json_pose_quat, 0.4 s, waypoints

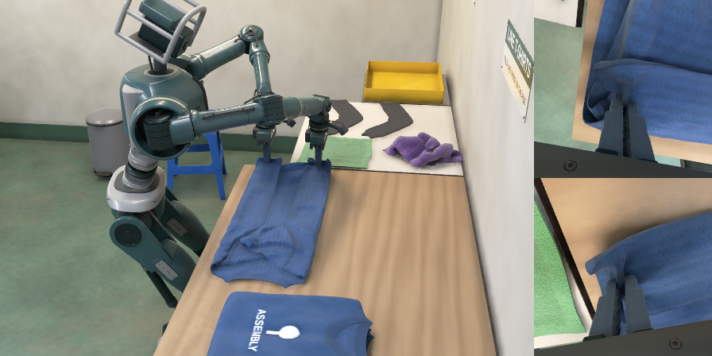R 518 88 856, 0 3 -100, -22 -97 -3, 7. L 345 125 856, 0 1 -100, -21 -98 -1, 3. Base. Camera 313 -1932 1836, 1 89 -46, 100 -3 -2
{"right": {"position": [0.518, 0.088, 0.856], "rotation": [0.017, -0.993, 0.113, 0.003], "gripper": 0.007}, "left": {"position": [0.345, 0.125, 0.856], "rotation": [0.003, -0.994, 0.106, -0.001], "gripper": 0.003}, "base": [0.000, 0.000, 0.000]}

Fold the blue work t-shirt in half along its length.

{"right": {"position": [0.518, 0.082, 0.878], "rotation": [0.029, -0.993, 0.112, 0.006]}, "left": {"position": [0.345, 0.121, 0.878], "rotation": [0.017, -0.994, 0.106, -0.002], "gripper": 0.001}}
